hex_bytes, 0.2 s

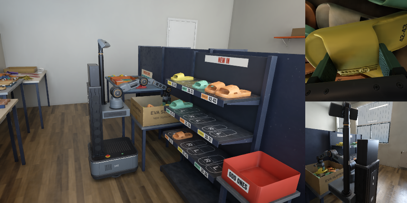R 185 685 2269, -2 100 -6, 70 6 71, 78. Base. Camera 1375, 1 27 96, 100 -3 0

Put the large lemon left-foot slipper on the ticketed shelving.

8037D36F180080080045C800800800
